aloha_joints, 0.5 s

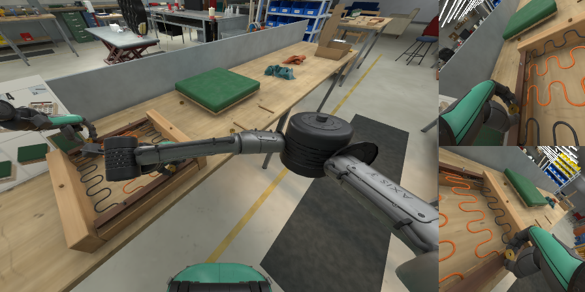R joints 88 -5 -92 96 42 -105 108, 418 152 83, 4 -1 -100, 98 -21 4, 17, tips 15 31 124, 24 63 125, 6 62 125, -10 43 56, -22 42 50. L joints 111 83 -113 85 104 -42 -18, 544 491 82, 2 -1 -100, -97 23 -2, 17, tips 15 -30 124, 24 -62 125, 6 -63 125, -10 -43 56, -22 -42 51. Torso joints 218. Base. Head 0 38. Camera 153 0 467, 68 0 -73, 0 -100 0
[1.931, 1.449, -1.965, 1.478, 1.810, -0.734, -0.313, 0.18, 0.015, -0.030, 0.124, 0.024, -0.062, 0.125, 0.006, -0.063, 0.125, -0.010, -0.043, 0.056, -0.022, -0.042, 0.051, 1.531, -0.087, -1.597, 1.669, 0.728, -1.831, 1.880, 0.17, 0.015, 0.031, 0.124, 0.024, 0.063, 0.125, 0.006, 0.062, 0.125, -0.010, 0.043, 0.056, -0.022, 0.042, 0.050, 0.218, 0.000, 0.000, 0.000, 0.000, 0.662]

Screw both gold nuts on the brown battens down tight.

[1.946, 1.471, -1.972, 1.576, 1.517, -0.722, 0.106, 0.22, 0.015, -0.027, 0.124, 0.023, -0.064, 0.125, 0.005, -0.066, 0.125, -0.010, -0.043, 0.056, -0.021, -0.042, 0.051, 1.547, -0.006, -1.608, 1.757, 0.714, -1.705, 1.733, 0.22, 0.015, 0.028, 0.124, 0.024, 0.065, 0.125, 0.006, 0.064, 0.125, -0.010, 0.043, 0.056, -0.021, 0.041, 0.051, 0.218, 0.000, 0.000, 0.000, 0.000, 0.662]
